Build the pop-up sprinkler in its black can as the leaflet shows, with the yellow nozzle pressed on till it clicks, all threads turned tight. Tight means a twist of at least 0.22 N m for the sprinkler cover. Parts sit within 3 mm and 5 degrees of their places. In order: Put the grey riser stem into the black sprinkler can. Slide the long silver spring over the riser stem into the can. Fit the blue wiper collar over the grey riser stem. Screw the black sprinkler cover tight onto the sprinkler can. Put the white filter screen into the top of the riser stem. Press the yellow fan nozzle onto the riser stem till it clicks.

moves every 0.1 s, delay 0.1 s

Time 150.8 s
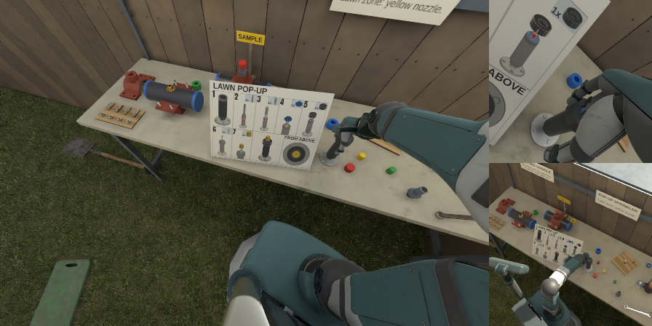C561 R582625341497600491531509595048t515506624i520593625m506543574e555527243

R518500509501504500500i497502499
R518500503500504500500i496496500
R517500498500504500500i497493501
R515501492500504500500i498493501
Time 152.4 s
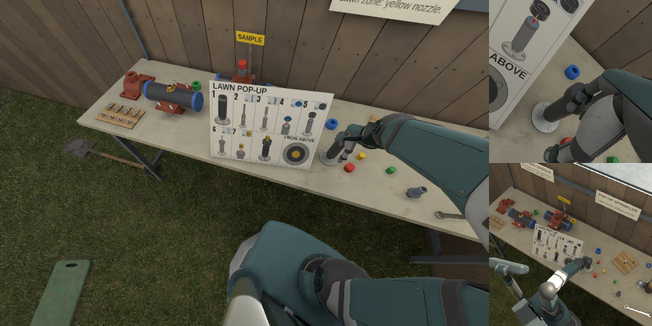C561 R582626334498600492532508594039t515506624i517577625m506543574e553527238

R500501523i500513500
R508501521i499516500
R514501517500502500500i497516499
R518501510500503500500
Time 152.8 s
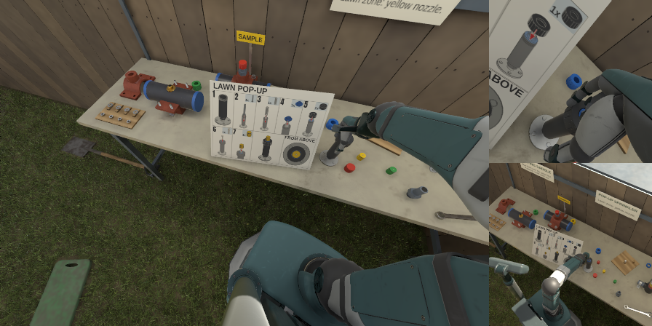C561 R583626342497600492531509595047t515506624i518591626m506543574e555528245

R520501504500504500500i496504499
R519500499500505500500i497499499
R517500494500505500500i497497500
R513500488500504500500i500494500
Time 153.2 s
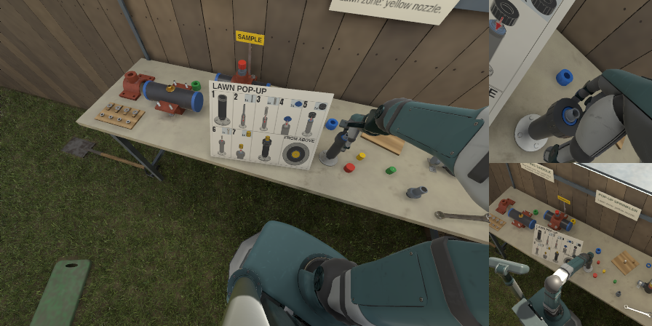C561 R590626342496600492537509592048t515506624i514594624m506543574e557528247

R510500484500503500500i500493501
R505500481500503500500i501492501
R500501480i501491501
R498501486i502490501
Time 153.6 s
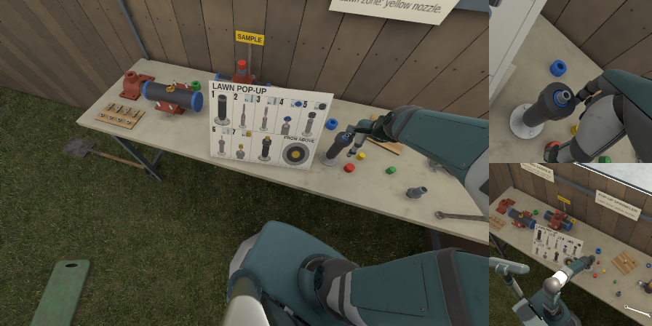C561 R593626335496600492541508591048t515506624i513593624m506543574e555527242

R498500494i503489501
Ri503491501
Ri503493501
R496500500500499500500i503496501
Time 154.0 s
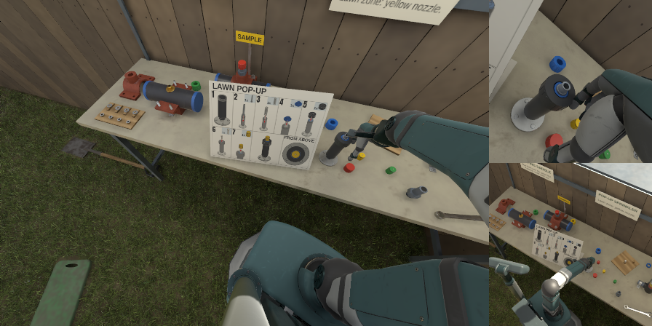C561 R593626334496600492542509590043t515506624i514583625m506543574e554527241

R492500495i503499500
R486500490500498500500i503500500
R481500490500496500500i503501500
R479501496500495500500i503504500
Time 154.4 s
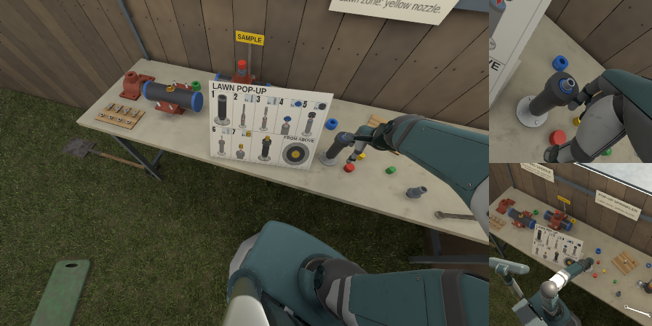C561 R589626330496600493540508591042t515506624i515581625m506543574e552527237

R479501504499494500500i502505500
R480501509499494500500i502507500
R484501515500494500500i501510500
R489501519500495500500i501512500
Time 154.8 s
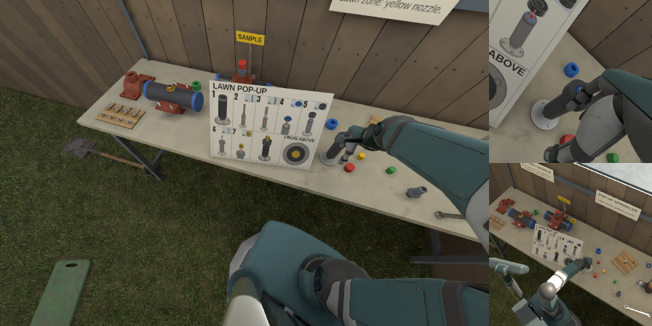C561 R582626333497600492533508594041t515506624i518579625m506543574e552527237

R496501521i500513500
R502501522i499515500
R508502519i497514499
R513501515500502500500i496510498
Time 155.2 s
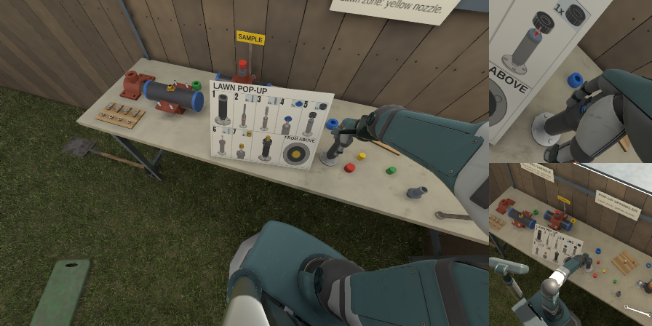C561 R582627340498600492530509595047t515506624i519592626m506543574e555527243

R517500510500503500500i496504498
R518500505500504500500i497500499
R517501500500504500500i498496500
R515500495500504500500i499494501
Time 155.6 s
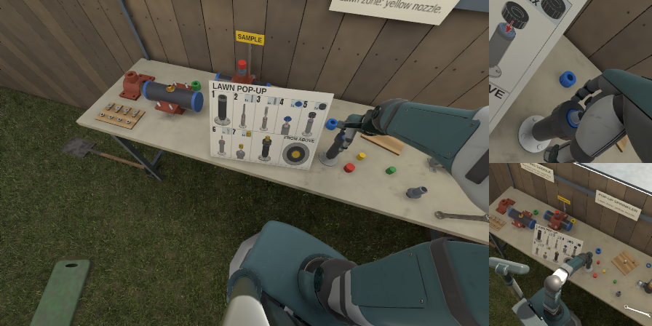C561 R588627343497600492535509593049t515506624i515595624m506543574e556528248

R514500490500504500500i500493501
R511500486500504500500i500493501
R507501482500503500500i500491501
R502501480500502500500i500490501
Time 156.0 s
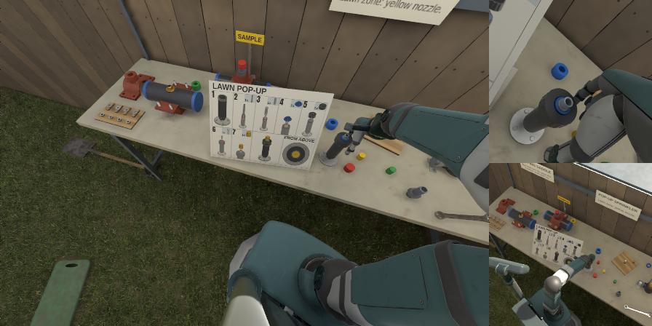C561 R593627338496600492540509591048t515506624i514593625m506543574e556528245

R496500480i501489501
R493500482500499499500i503489501
R501501488500495495500i504491501
R514502496500491491500i502497500
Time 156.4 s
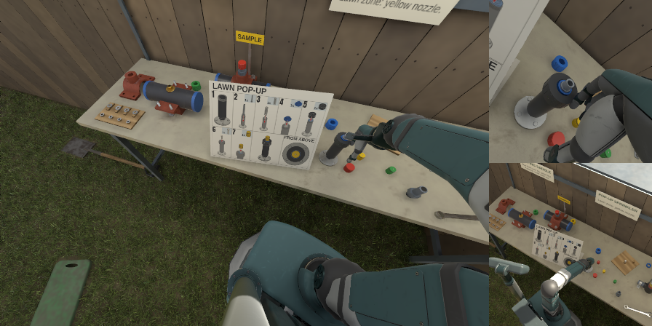C561 R593627332499600493539507592043t515506624i515583626m506543574e554527239

R517502512500488490500i500502500
R513501526500487490500i499505500
R501501532501485491500
R491501530501484491500i500503500
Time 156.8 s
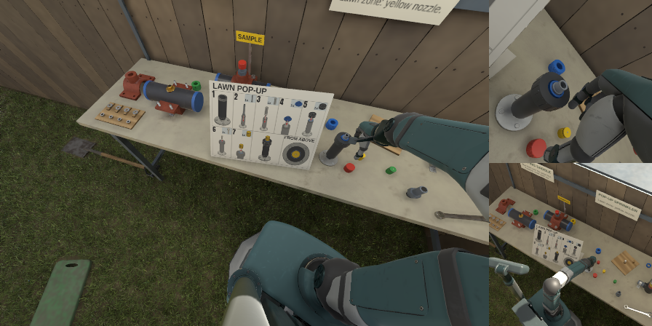C561 R598628340515599494522502598044t515506624i515586626m506543574e556528246

R481501522501483492500
R476502513501484492500
R482502506501490495500
hold
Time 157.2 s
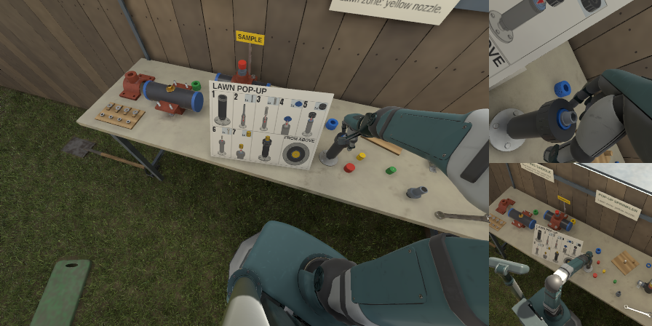C561 R591628347526597500501500600045t515506624i515587626m506543574e557528248

hold
R498500500
R498500500500500500500
hold
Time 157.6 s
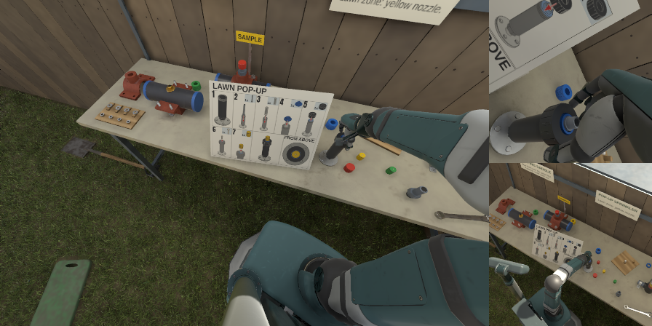C561 R590628347526597500500500600045t515506624i515587626m506543574e556528248

hold
R499500500
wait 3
Rt500505500i500496500
R500501500
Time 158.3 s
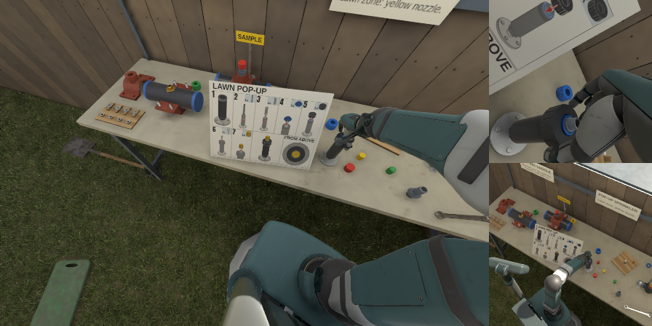C561 R590628347526597500500500600044t515506624i515587626m506543574e556528248

Rt500505500i500496500
R500499500t500504500i500496500
Rt500504500i500495500
R500499500500501501500t500499500
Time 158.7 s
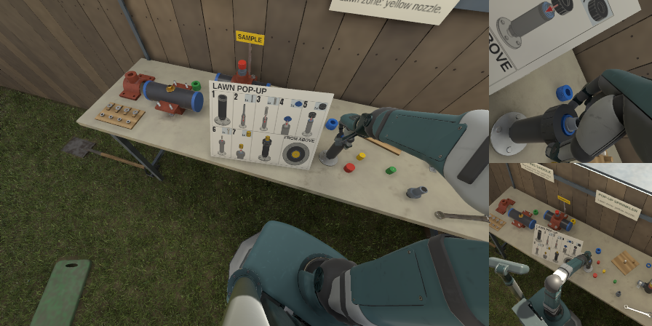C561 R590628347526597500500500600036t515511624i515581626m506543574e556528248

R501500501500506504500i500495500
R502500501501511508500i500495500
R503500501501514510500i500495500
R503500500501515510500t501506500
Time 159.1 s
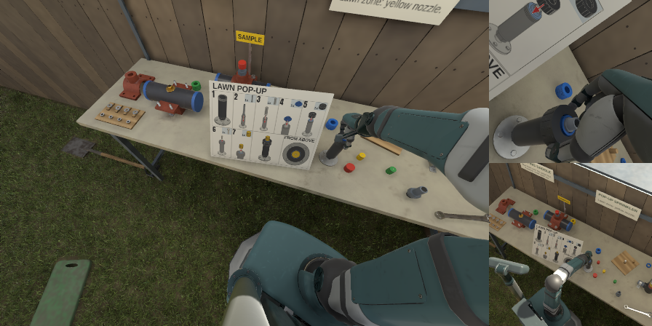C561 R590628347516599498514500599036t514509624i515577626m506543574e557528249

R502500499502515510500t501514499i501489498m500500498
R502499499503515510500t502522498i502482496m500500497
R502500499503515510500t502522497i502480495m500500497
R503500499503514509500t503523497i502478495m500500497
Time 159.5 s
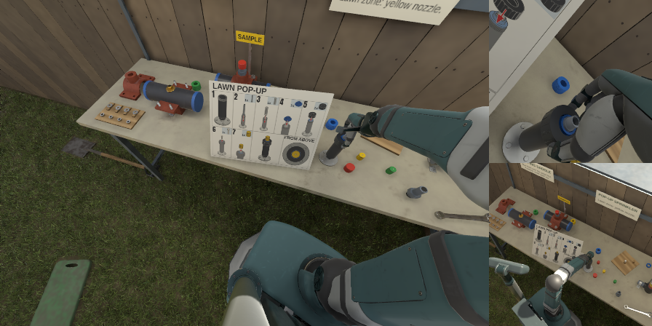C561 R590628347500600500535500594033t513512624i516575625m506544571e557528249

R502500499504514509500m500500497
R502500498505515509500m500500497
R503500498506515509500t506523496m500500497
R502500498506515509500
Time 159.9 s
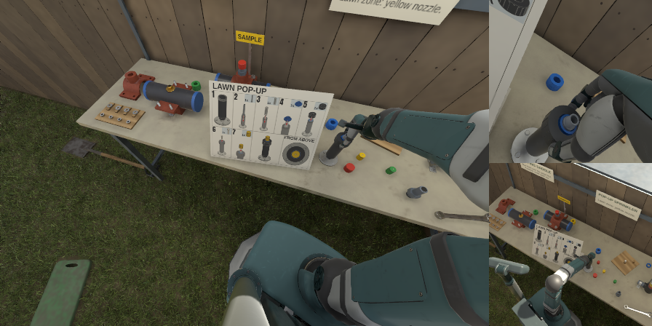C561 R591628347488599508554500584032t512512624i515575625m506544568e557528248

R502500498506514509500m500500497
R502500498506513508500
R501500498504508505500m500500497
R501500499
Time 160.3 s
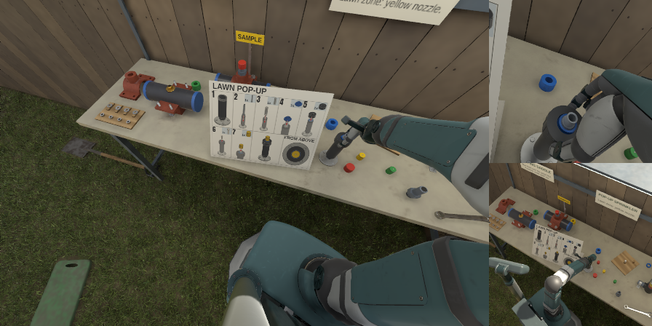C561 R591628347480596518568500574032t511513624i516576626m506544565e557528247

R501500499501501500500t509522497m500501498
hold
hold
R501500499503505503500
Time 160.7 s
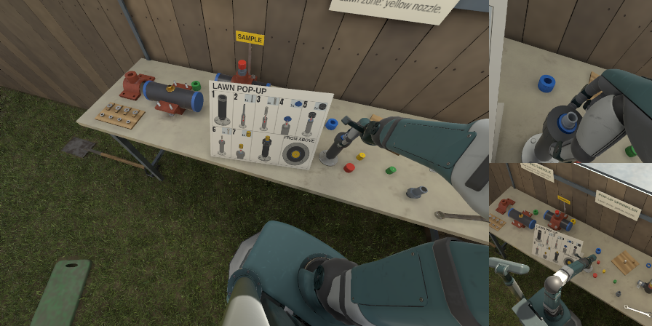C561 R591629347480596519568500573032t511513624i516576626m506545563e556528247

R502500498506510506500
R502500497508513508500
R502501497509513508500
R502501497510512507500t511522497
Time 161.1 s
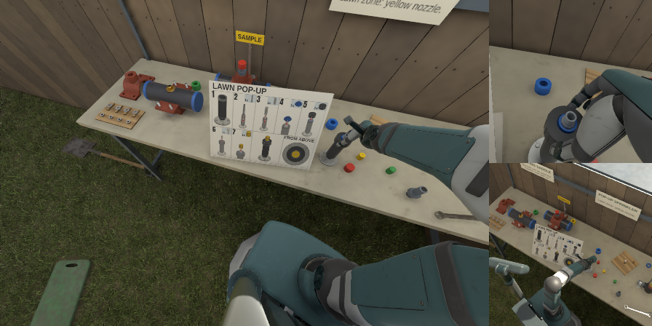C561 R590629347474591532579500562032t510514624i516576626m506545563e556528245

R502501496511512507500
R502501496511512507500
R503501496511511507500
R503502495512511507500
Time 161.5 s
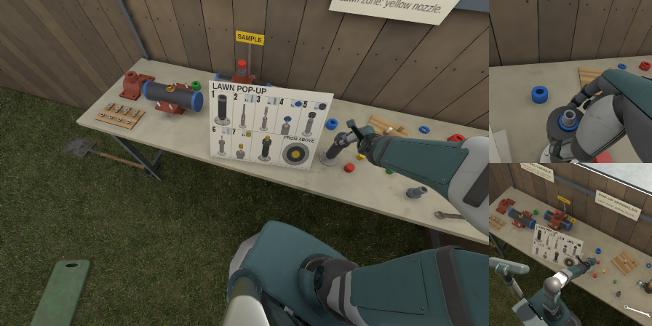C561 R590629347472582550587500549031t515515624i516576626m506545563e556528244

R503501494512510506500
R503501495508506504500
Rt507519497i500477494
R504500496
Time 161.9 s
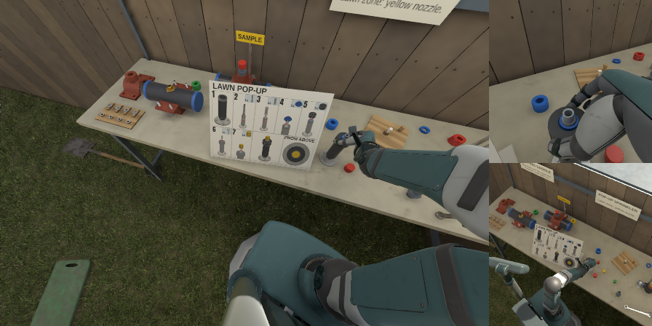C561 R590629347472574561591500542030t515516624i517577626m506545563e556528245

hold
Rt505514498i500483496
R504499495t502505499i500494499
Rt500499500i500501500
R505498496t500497500i500503500
R504495497t500495500i500504500
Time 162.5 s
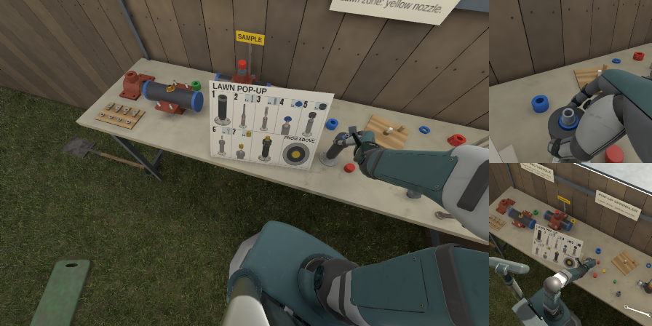C561 R590629346472574561591500542033t515514624i516579626m506545563e556528245

R503486498500501500500t500492500i500507500m500499505
R502478499m500498507
R506471502498499497500t500498500i499503499m500499509
R512469506496497494500m500500506
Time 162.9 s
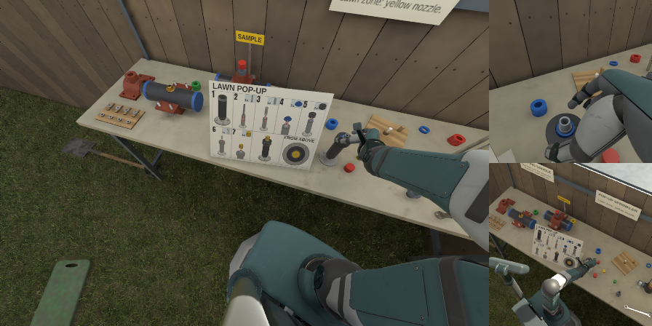C561 R591622346473574561591500541043t515507624i516586626m506543568e553527238

R519477511494494490500m500501504
R525489513493492487500
R528499514492492485500
R528503514492491485500m500500501
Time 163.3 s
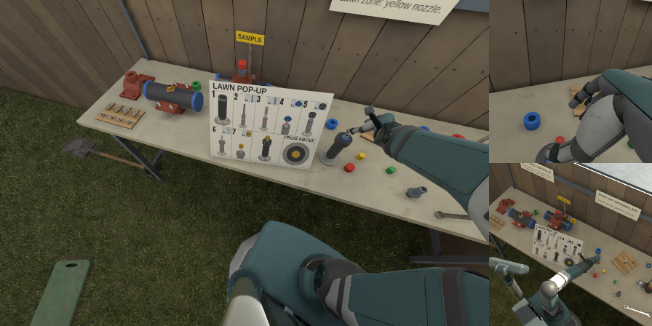C561 R600614350480583552586490550042t515508624i515585625m506544573e555527241

R528505514491491486500
R528507514491491486500
R528508514492491486500
R528509513492491486500
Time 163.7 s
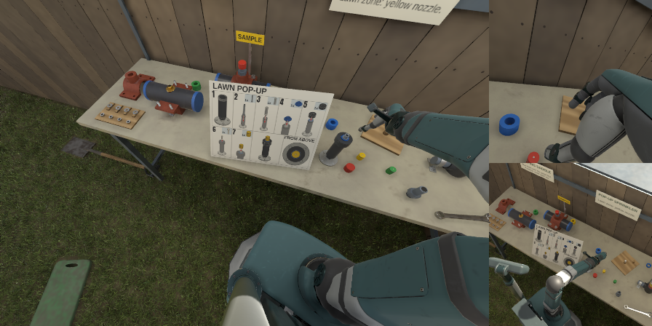C561 R612617356492592538575480563042t515508624i515585625m506544574e561529251

R527510513491490487500
R527511513491490487500
R527512513491490487500
R527512513491490487500
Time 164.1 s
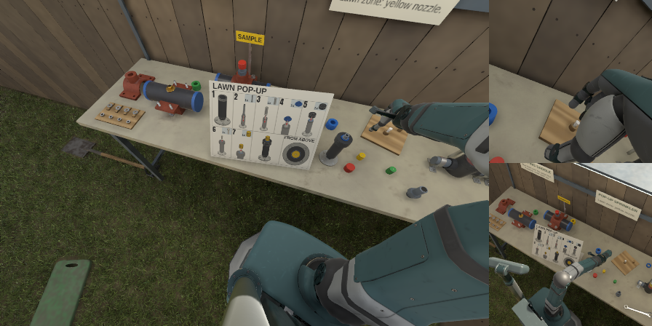C561 R624622361506597525561477576042t515508624i515585625m506544574e568532261

R527513514491489487500
R527514513491489487500
R526514513491489488500
R526513513492489488500
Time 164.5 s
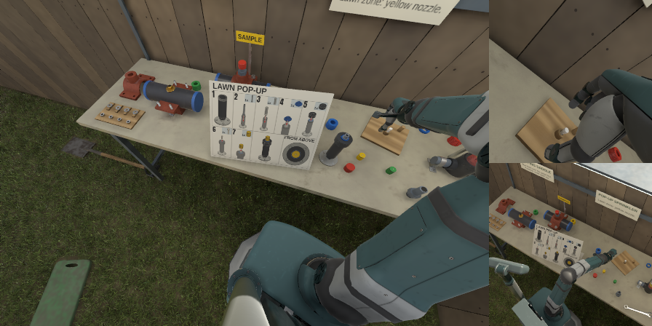C561 R636628366521597514543478588042t515508624i515585625m506544574e575538270

R526514513492489488500
R526515512491489488500
R526516512491489488500
R526516513491489488500
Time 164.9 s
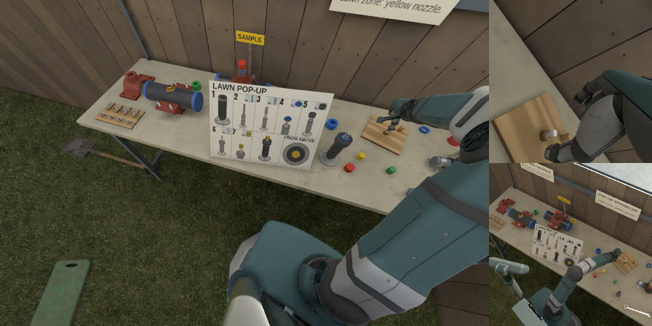C561 R647634372536593505525485596042t515508624i515585625m506544574e582545279

R525516513491489488500
R525515512491489489500
R522514510492490490500
R517512508494492492500
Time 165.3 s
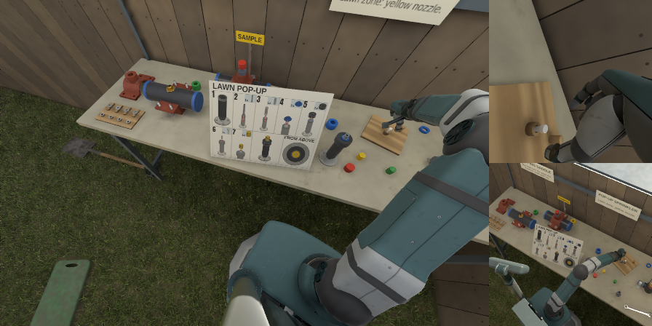C561 R659640377550587500507496600042t515508624i515585625m506544574e588553286

R510507505497495495500
R504502502499498498500
hold
hold
